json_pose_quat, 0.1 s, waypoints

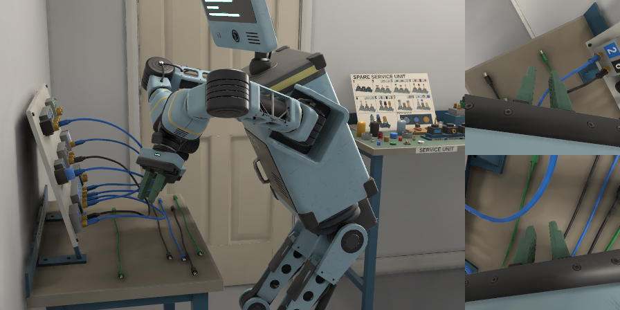R 433 -75 101, 46 -29 -84, -80 -53 -26, 21. L 475 258 195, 41 41 -82, 76 -65 6, 21. Base. Camera 611 1815 674, -22 -95 -23, -97 22 1
{"right": {"position": [0.433, -0.075, 0.101], "rotation": [0.008, 0.829, -0.483, 0.283], "gripper": 0.021}, "left": {"position": [0.475, 0.258, 0.195], "rotation": [0.102, -0.862, -0.406, -0.286], "gripper": 0.021}, "base": [0.000, 0.000, 0.000]}

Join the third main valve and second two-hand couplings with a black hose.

{"right": {"position": [0.395, -0.107, 0.081], "rotation": [0.121, 0.766, -0.565, 0.282]}, "left": {"position": [0.429, 0.279, 0.125], "rotation": [0.176, -0.791, -0.513, -0.283], "gripper": 0.020}}
